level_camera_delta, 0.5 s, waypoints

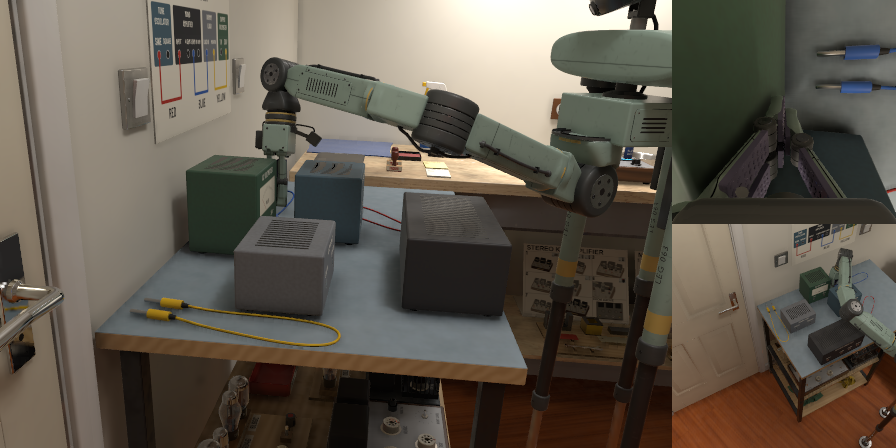R -111 312 1112, -3 97 -22, 13 22 97, 0. Base. Camera 386, 1 31 95, 100 -4 0

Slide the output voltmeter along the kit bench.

R495500471498499500501 B500500501
